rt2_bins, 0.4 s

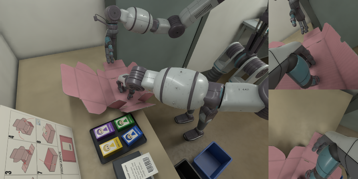R 777 -198 897, 10 88 -46, 4 -46 -89, 70, tips 21 13 153, 30 103 154, 5 103 154. L 737 39 823, 1 0 -100, -26 97 -1, 40, tips 21 -28 153, 29 -88 155, 6 -89 155. Base. Camera 892 565 1474, -24 -62 -75, -96 28 7

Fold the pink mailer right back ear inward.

0 146 130 123 133 110 129 106 128 128 128 128 128 128 128 128 128 128 128 128 128 128 128 164 128 128 128 129 127 128 128 128 128 128 128 128
